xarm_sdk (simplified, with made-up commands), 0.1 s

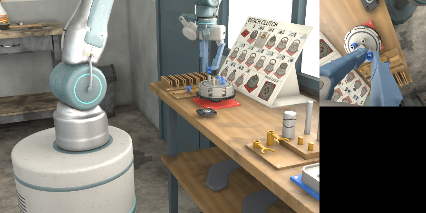R 527 76 118, 1 2 -100, -56 83 0, 16. Base. Camera -291 -1059 437, 46 83 -31, 87 -49 -3
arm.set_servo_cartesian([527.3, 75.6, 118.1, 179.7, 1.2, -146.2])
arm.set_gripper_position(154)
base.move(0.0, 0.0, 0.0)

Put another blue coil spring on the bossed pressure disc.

arm.set_servo_cartesian([526.9, 76.0, 112.9, 178.5, 1.1, -146.3])
arm.set_gripper_position(2)
